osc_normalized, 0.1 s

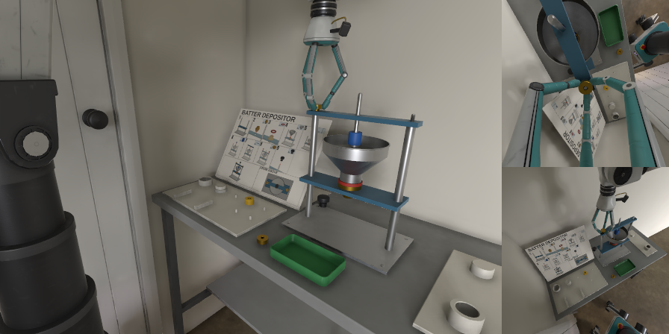R 530 -344 320, 0 0 -100, -27 96 0, 23, tips 0 -18 198, 18 6 199, -13 11 199. Base. Camera -224 -468 402, 88 36 -32, 38 -93 0

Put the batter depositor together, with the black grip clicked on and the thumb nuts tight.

[0.000, 0.000, 0.000, -0.001, 0.000, -0.147, 0.90, 0.000, 0.000, 0.000, 0.000, 0.000, 0.000, -0.008, -0.004, -0.001, 0.000, 0.000, 0.000]
